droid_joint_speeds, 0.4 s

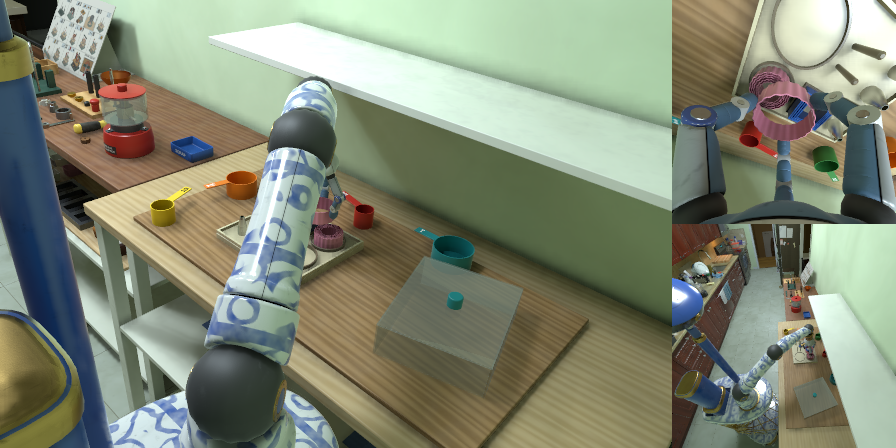R joints -29 50 16 55 -17 73 -45, 567 355 975, 10 -2 -99, 2 100 -2, 67, tips 0 -41 146, 36 20 146, -36 20 146. Torso joints 516. Base. Camera -216 -367 1585, 65 55 -52, 68 -73 6

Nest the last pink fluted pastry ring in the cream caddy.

[0.07, 0.02, -0.06, 0.12, 0.01, -0.15, 0.12, 0.64, 0.000, 0.000, 0.000, 0.000, 0.000, 0.000, 0.000, 0.000, 0.000, 0.000, 0.000, 0.000, 0.000]
